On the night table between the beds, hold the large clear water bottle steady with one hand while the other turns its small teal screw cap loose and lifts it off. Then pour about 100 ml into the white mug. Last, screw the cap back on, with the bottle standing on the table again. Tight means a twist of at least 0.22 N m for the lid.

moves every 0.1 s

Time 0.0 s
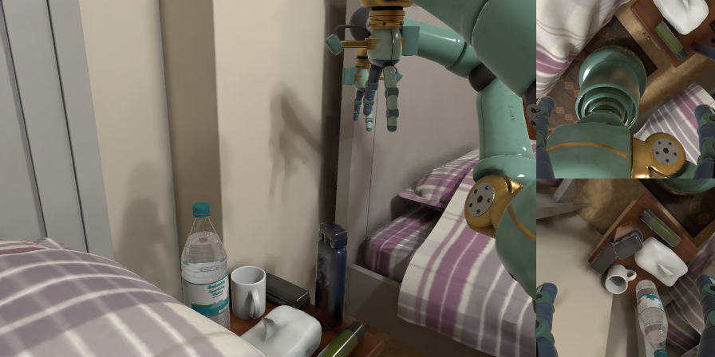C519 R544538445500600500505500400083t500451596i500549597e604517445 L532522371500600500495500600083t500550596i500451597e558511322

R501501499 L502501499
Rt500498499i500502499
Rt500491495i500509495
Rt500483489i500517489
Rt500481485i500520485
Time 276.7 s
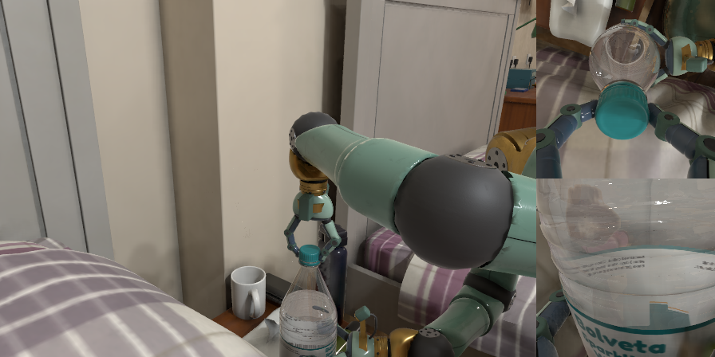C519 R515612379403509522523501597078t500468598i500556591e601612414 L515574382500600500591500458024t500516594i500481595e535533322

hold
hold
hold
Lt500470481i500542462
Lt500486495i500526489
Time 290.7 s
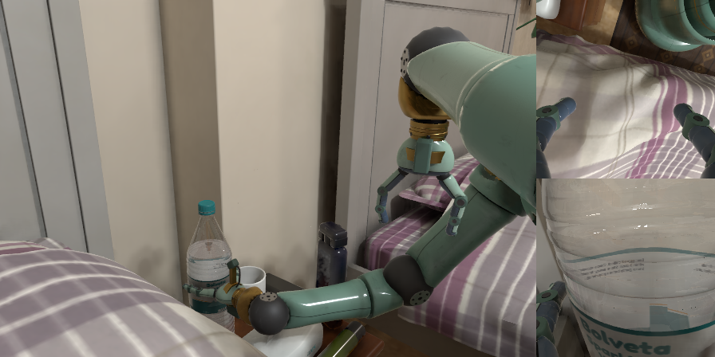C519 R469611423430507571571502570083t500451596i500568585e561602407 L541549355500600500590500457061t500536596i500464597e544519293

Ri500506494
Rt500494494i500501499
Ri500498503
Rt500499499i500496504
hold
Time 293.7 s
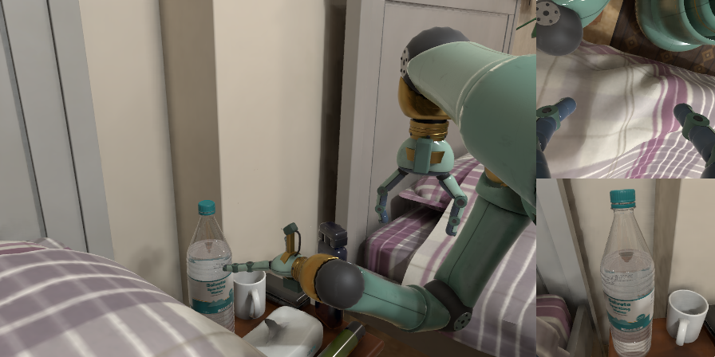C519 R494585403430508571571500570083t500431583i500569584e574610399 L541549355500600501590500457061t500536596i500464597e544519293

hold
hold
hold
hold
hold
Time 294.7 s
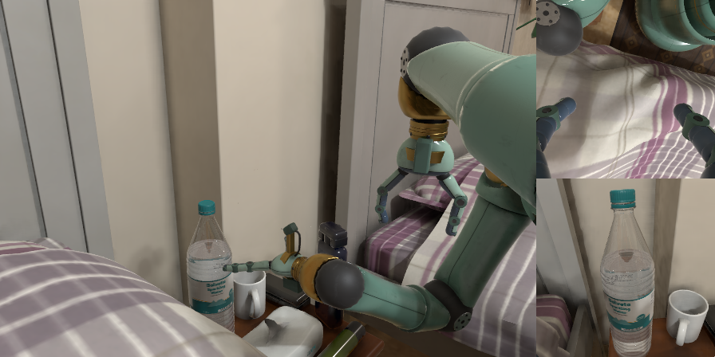C519 R494585403430508571571500570083t500431583i500569584e574610399 L541549355500600501590500457061t500536596i500464597e544519293

hold
hold
hold
hold
hold
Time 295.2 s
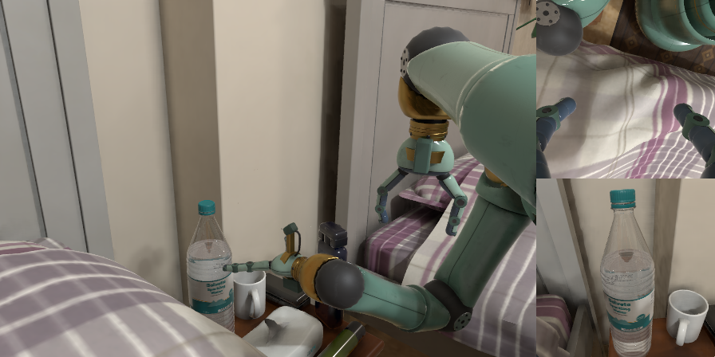C519 R494585403430508571571500570083t500431583i500569584e574610399 L541549355500600501590500457061t500536596i500464597e544519293

hold
hold
hold
hold
hold
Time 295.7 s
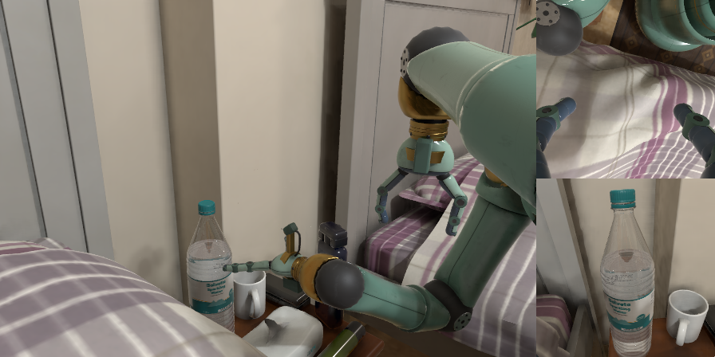C519 R494585403430508571571500570083t500431583i500569584e574610399 L541549355500600501590500457061t500536596i500464597e544519293

hold
hold
hold
hold
hold
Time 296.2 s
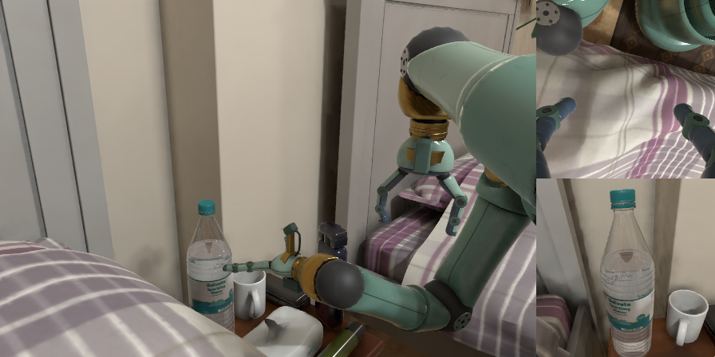C519 R494585403430508571571500570083t500431583i500569584e574610399 L541549355500600501590500457061t500536596i500464597e544519293

hold
hold
hold
hold
hold
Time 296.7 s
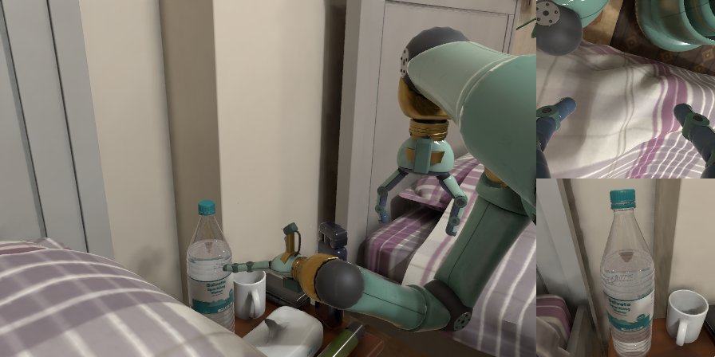C519 R494585403430508571571500570083t500431583i500569584e574610399 L541549355500600501590500457061t500536596i500464597e544519293

hold
hold
hold
hold
hold
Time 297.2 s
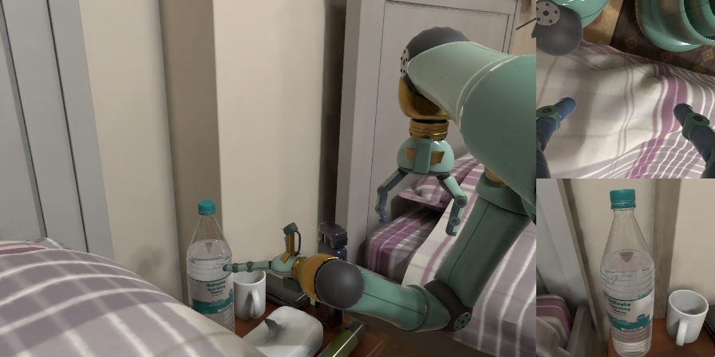C519 R494585403430508571571500570083t500431583i500569584e574610399 L541549355500600501590500457061t500536596i500464597e544519293

hold
hold
hold
hold
hold
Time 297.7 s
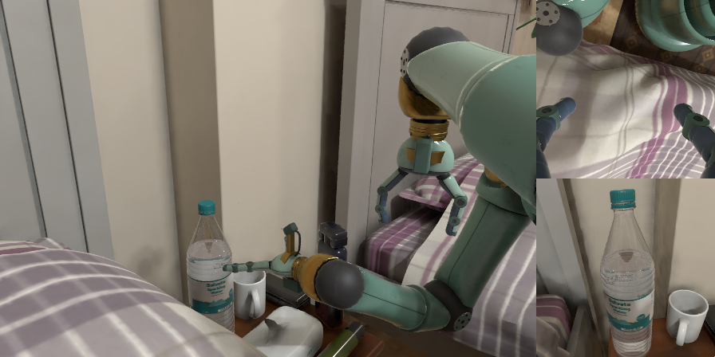C519 R494585403430508571571500570083t500431583i500569584e574610399 L541549355500600501590500457061t500536596i500464597e544519293

hold
hold
hold
hold
hold
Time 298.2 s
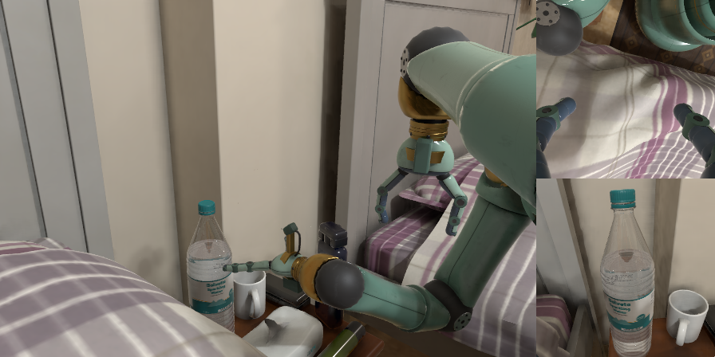C519 R494585403430508571571500570083t500431583i500569584e574610399 L541549355500600501590500457061t500536596i500464597e544519293

hold
hold
hold
hold
hold
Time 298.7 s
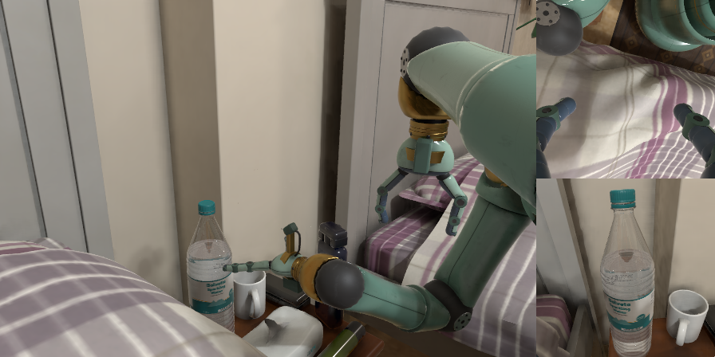C519 R494585403430508571571500570083t500431583i500569584e574610399 L541549355500600501590500457061t500536596i500464597e544519293

done
